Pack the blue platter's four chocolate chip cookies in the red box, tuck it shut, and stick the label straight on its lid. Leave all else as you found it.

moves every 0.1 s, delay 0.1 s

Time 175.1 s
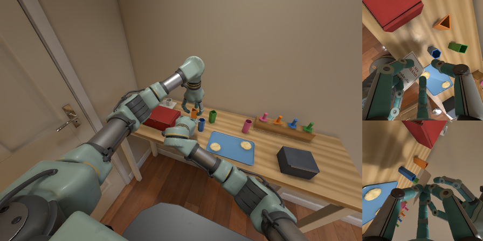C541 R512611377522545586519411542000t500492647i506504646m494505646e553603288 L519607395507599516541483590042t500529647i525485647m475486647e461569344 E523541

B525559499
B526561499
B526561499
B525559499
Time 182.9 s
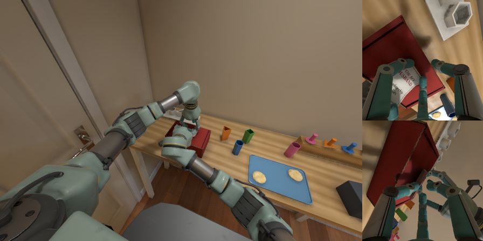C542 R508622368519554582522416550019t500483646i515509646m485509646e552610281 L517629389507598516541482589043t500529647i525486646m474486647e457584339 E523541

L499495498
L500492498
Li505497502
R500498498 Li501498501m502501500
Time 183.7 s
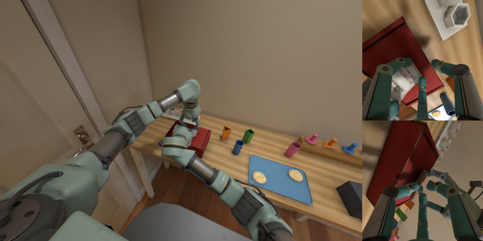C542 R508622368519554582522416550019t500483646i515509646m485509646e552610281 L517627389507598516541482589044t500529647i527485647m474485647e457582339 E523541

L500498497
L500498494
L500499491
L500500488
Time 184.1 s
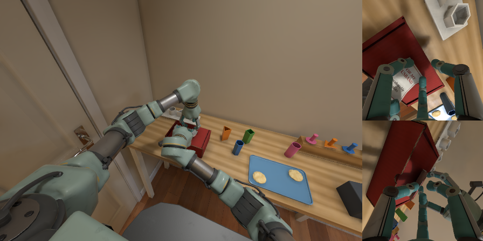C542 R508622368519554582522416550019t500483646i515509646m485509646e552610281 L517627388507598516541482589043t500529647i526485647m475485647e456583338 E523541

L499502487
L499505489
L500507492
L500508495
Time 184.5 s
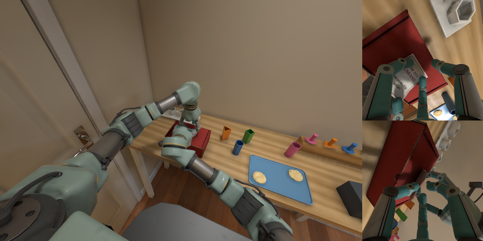C542 R508622368519554582522416550019t500483646i515509646m485509646e552610281 L517629385507598516541482589043t500529647i526485647m475486647e454584338 E523541

L501506497
R501499498 L501505497i499500500
R501499498 L501505498i499499500m500499500
R500499497
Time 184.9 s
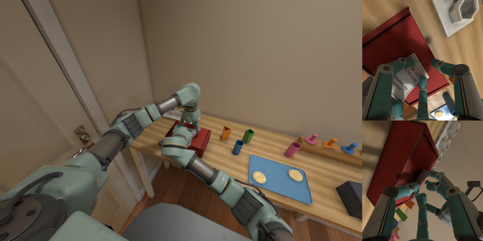C542 R508622368519554582522416550019t500483646i515509646m485509646e552610281 L517629385507598516541482589042t500529647i526487646m475487646e455585338 E523541

R500498497
R499497496 Li498498501m500498501
R499496496
R499496495 Li498498501
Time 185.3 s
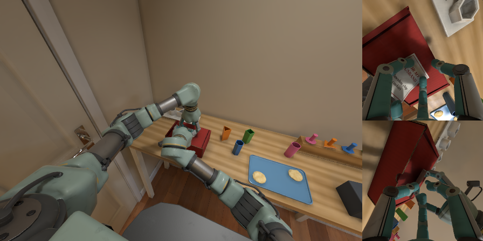C542 R508622368519554582522416550019t500482646i515509646m485509646e552610281 L517629386507598516541482589042t500529647i526486646m475486646e455585338 E523541

R499496495 Li498498501
R499496495e501498501 Li498497501m501498501
R499496495
Lm501497501
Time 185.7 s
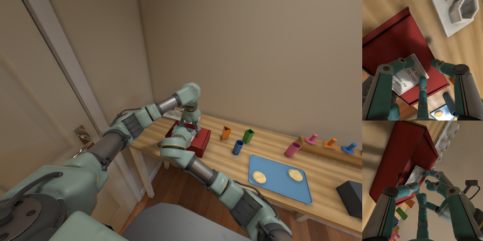C542 R507621366519554582522416550019t500482646i515509646m485509646e552611281 L517629386507598516541482589043t500529647i526486646m475486646e455585338 E523541

hold
hold
hold
R497498491 Li497497501
R494500483
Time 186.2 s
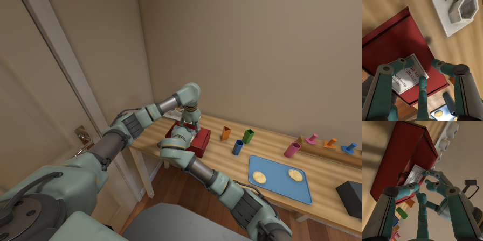C542 R507621366519554582522416550019t500482646i515509646m485509646e552611281 L517630386507598516541482589043t500529647i526486646m475486646e455585338 E523541

R495505472500500499500
R501514465499501497500
R513525464498501496500e511524477
R524533467496501494500e521523477
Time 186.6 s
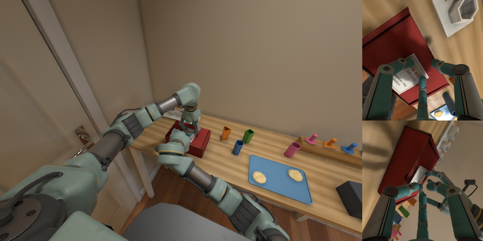C542 R506623358520554582521416550019t500483646i515509646m485509646e551617275 L517629386507598516541482589043t500529647i525486647m475486647e455585338 E523541

R531535474e528519480 L500505496
R532533480497501495500e530514483 L500505495
R530528487e529510486 L498504492
R526522492 L496504487
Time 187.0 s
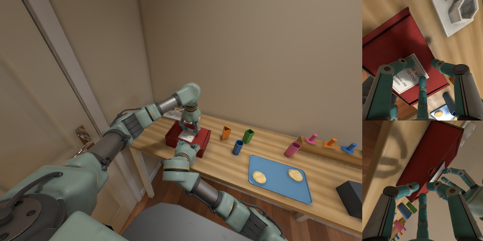C542 R514633351523556580517417553019t500482646i515509646m485509646e559622269 L517629385507598516541482589041t500529647i524486647m476486646e454585338 E523541

R519514496 L492504480i499496501
L488504472i501495501m499496501
L485503467
L484504465i503494502m497495502
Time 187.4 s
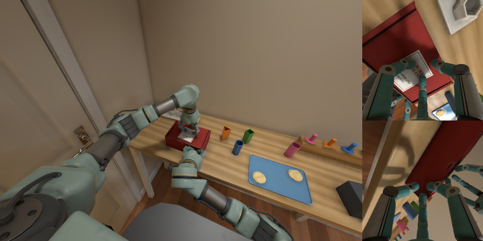C542 R520638349524556580516417553019t500482646i515509646m485509646e563623267 L514630380508598517541482589038t500529647i521487646m477487646e448586337 E523541

L485504467i505494502m497495502
L487504471i505494502m496495502
L492503479i506494502m496495502
hold
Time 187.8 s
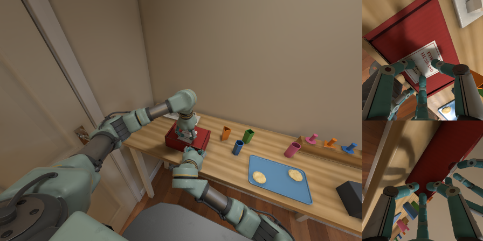C542 R520638349524556579516417553019t500482646i515509646m485509646e564623267 L510630371508598517541482589040t500529647i523485646m476486647e441586336 E523541

L498503493i505495501m496495501
Li505496502
hold
Rm499501501
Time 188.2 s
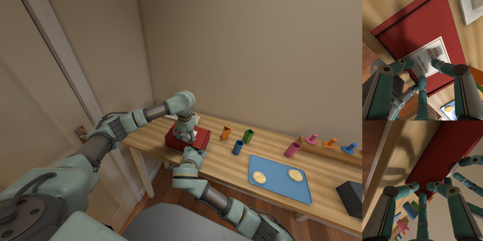C542 R520638349524556579516417553019t500482646i515509646m485509646e564623267 L510630370508598516541482589043t500529647i524484646m475485647e441586336 E523541

R501499498m498501501 L499502497i505497502
R501497494 L499495497
R502494489t500495501i504502501m494503501 L499487497t500504500i508495502m494496501
R506488482498498499500t500486500i512506500m487507500 L496474497501499498500t500509499i514491500m489493500e495490503
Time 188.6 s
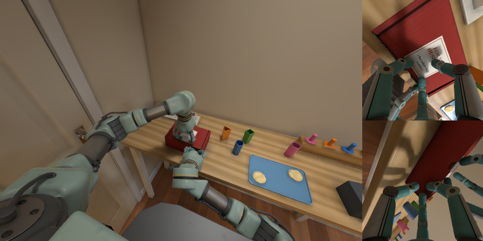C542 R520638349524556579516417553020t500482646i515510646m484509647e564623267 L509630369507598516541483589045t500529647i526484647m473483647e440586336 E523541

R512480476496497498500t500485500i513507500m487507499 L492462498503497496500i510494499m493497499
R524468471492494496500m491505500e513505490 L483453497506494491500i503499498m497500499
R535457470489492494500e512504492 L475450498508492487500i498503499m501502499
R542451470487490493500m499501500e507504493 L469449499510490484500i496503500m501502500
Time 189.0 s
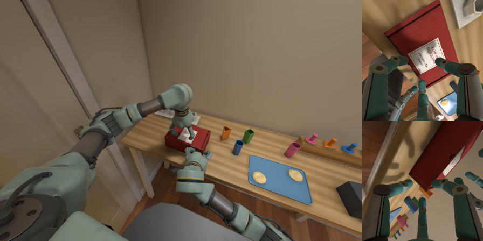C542 R526631341522560577511420559049t500467646i528516646m472516647e566626262 L505618369513597521536476590064t500538646i536479647m466480647e433581337 E523541

R543449471487489493500e494505494 L468451499510490483500
R537457476489490494500 L473460499509491486500
R528467481492493495500 L480469499507494489500
R518480488495496496500 L489481498504496493500
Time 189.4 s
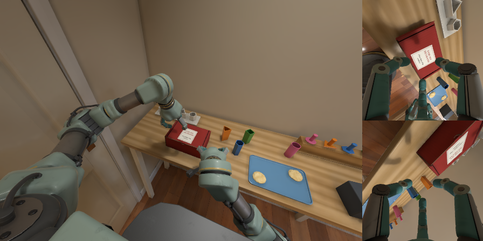C542 R537617333518568571499428569050t500467646i529517646m472516646e564628260 L497605369526591532522462590061t500538646i533481647m467481647e420578333 E523541

hold
R505495497
L500498499
R501498499500500500500
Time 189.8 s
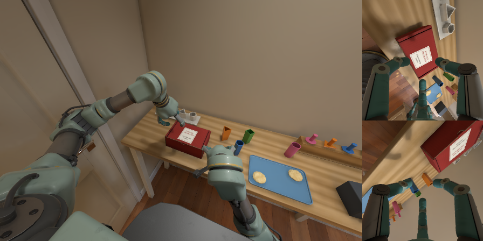C542 R539615332519569570497430571050t500467646i529517646m472516646e561628260 L496603369528590534519460590061t500538646i533481647m467481647e417577332 E523541

R500498498
hold
hold
hold
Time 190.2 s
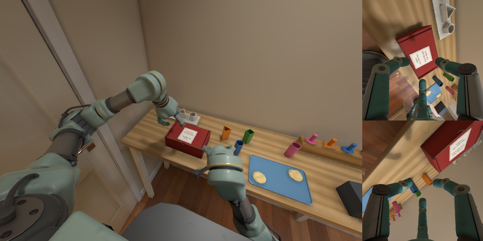C542 R539615332518569570497430571050t500467646i529517646m472516646e560629260 L496603370528590534519460590061t500538646i533481647m467481647e417577332 E523541

hold
hold
hold
hold
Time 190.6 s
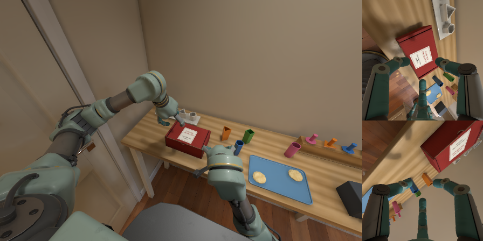C542 R539615332518569570497430571050t500467646i529517646m472516646e560629260 L496603370528590534519460590061t500538646i533481647m467481647e417577332 E523541

hold
hold
hold
hold
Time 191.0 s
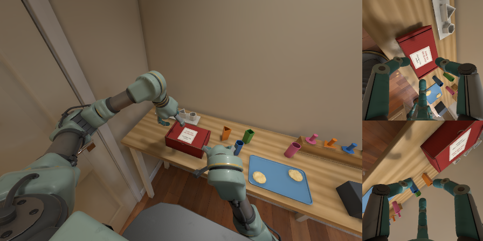C542 R539615332518569570497430571050t500467646i529517646m472516646e560629260 L496603370528590534519460590061t500538646i533481647m467481647e417577332 E523541

done
